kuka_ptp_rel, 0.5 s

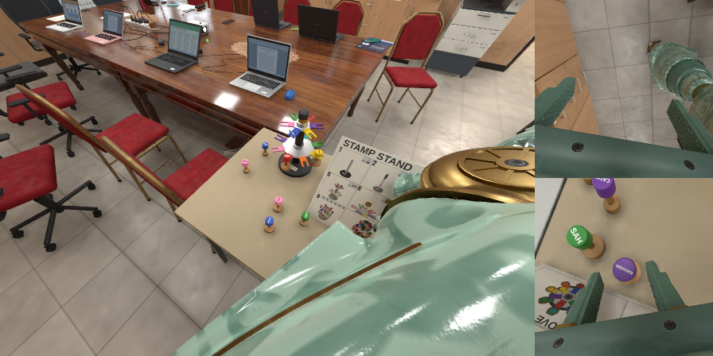R joints 66 106 -130 121 104 -58 58, 19 -416 854, -41 33 -85, 62 78 0, 51. L joints 121 2 56 113 1 135 1, 170 502 1313, 0 0 -100, 0 -100 0, 110. Torso joints 393. Base. Head -37 53. Camera 108 -44 1422, 49 -36 -79, -60 -80 0

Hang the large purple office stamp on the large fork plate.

R: PTP_REL {A1 -2.01, A2 -2.00, A3 -0.42, A4 -0.59, A5 -1.46, A6 3.44, A7 -0.05}
L: PTP_REL {A1 0.10, A2 -0.03, A3 -0.02, A4 -0.08, A5 -0.10, A6 0.04, A7 0.03}
